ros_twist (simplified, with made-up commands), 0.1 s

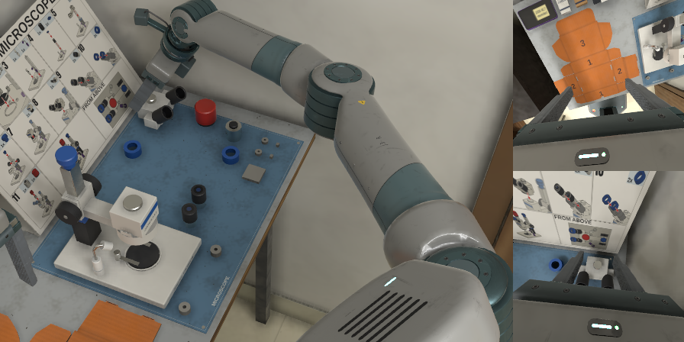R 843 -572 863, 49 9 -87, 18 -98 0, 72. L 588 32 1092, 0 0 -100, 0 -100 0, 128. Base. Camera 31 258 1969, 35 -54 -77, -84 -55 0

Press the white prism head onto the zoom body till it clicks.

right_twist: {linear: {x: 0.001, y: -0.001, z: -0.051}, angular: {x: 0.00, y: 0.00, z: 0.00}}
right_gripper: {position: 0.072}
left_twist: {linear: {x: 0.000, y: 0.000, z: 0.000}, angular: {x: 0.00, y: 0.00, z: 0.00}}
left_gripper: {position: 0.128}
cmd_vel: {linear: {x: 0.000, y: 0.000}, angular: {z: 0.00}}
